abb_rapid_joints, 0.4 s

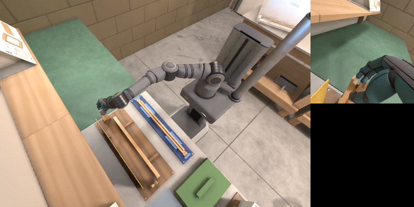R joints 46 88 93 53 -131 80 107, 661 -258 145, 37 0 -93, 1 -100 0, 27, tips 12 19 105, 20 59 105, 5 59 106. Torso joints 576. Base. Camera 700 190 892, -36 -35 -87, -77 63 6
MoveAbsJ [45.6,88.5,92.7,53.5,-130.6,79.9,107.2], vmax, fine, tool0;
g_MoveTo 27.2;
Set_thumb [12.4,19.4,104.6];
Set_index [20.2,59.3,105.3];
Set_middle [5.1,59.1,105.5];
Set_torso [576.2];
Set_base [0.0,0.0,0.0];

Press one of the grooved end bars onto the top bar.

MoveAbsJ [45.3,88.9,92.2,53.1,-130.8,79.2,107.5], vmax, fine, tool0;
g_MoveTo 25.7;
Set_thumb [12.5,22.3,104.6];
Set_index [20.2,56.9,105.3];
Set_middle [5.1,56.2,105.5];
Set_base [-0.1,0.0,0.0];
